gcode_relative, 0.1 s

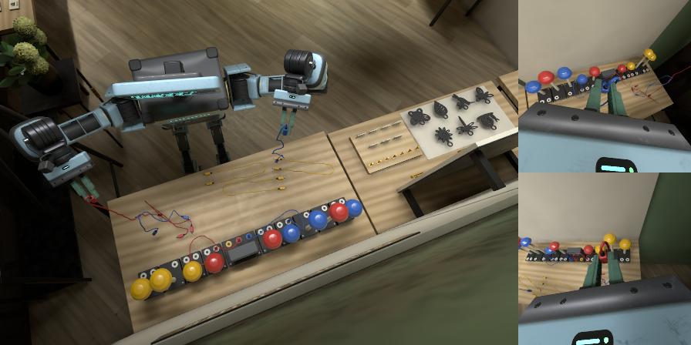R 516 -303 1374, 74 26 -62, 33 -94 0, 13. L 443 313 1398, 72 -32 -61, -40 -92 0, 13. Base. Camera 848 85 2208, -33 13 -94, 24 97 5

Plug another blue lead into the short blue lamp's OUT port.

T1 G91 G1 X0.0 Y0.0 Z0.0 A0.0 B0.0 C0.0 S0.0
T2 G91 G1 X0.0 Y0.0 Z0.0 A0.0 B0.0 C0.0 S0.0
